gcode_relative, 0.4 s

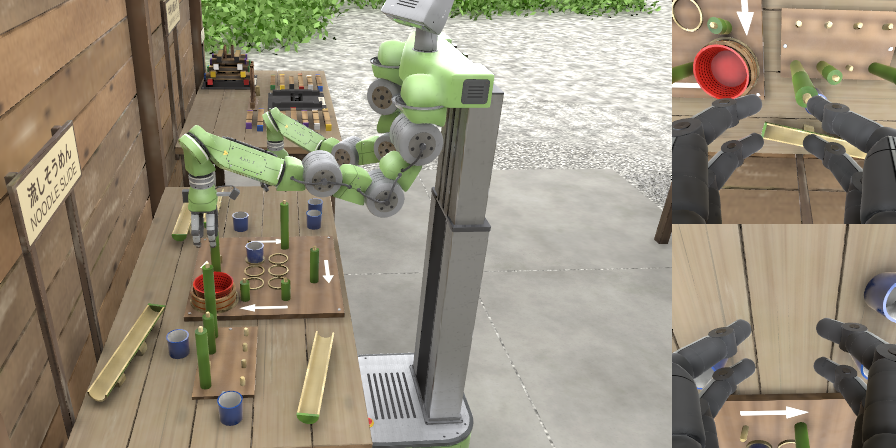R 440 -451 131, 0 0 -100, -100 1 0, 51, tips 19 -33 147, 18 34 146, -18 34 146, -18 -34 147. L 614 243 304, 0 -1 -100, 0 100 -1, 35, tips 18 25 147, 18 -26 146, -18 -25 147, -18 25 147. Base. Camera 421 1646 1086, -9 -88 -47, -100 8 3

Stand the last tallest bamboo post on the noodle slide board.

T1 G91 G1 X0.0 Y0.0 Z0.0 A0.0 B0.0 C0.0 S51.5
T2 G91 G1 X-0.5 Y22.3 Z-31.0 A0.0 B0.0 C0.0 S34.6
